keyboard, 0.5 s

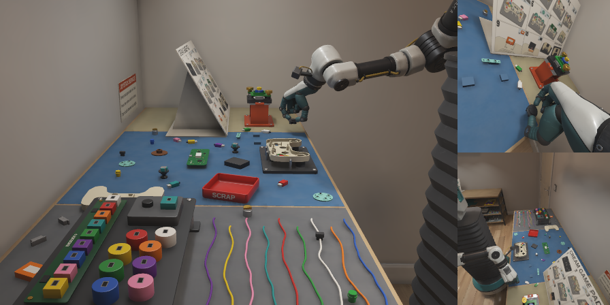R 203 330 1319, 0 100 0, -61 0 79, 12, tips 17 27 106, 18 65 108, 6 44 68, -10 41 60, -22 40 55. Base. Camera 372, 0 31 95, 100 0 0

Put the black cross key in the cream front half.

> a31 r23 s84 q25 x3 ring 0 0 1
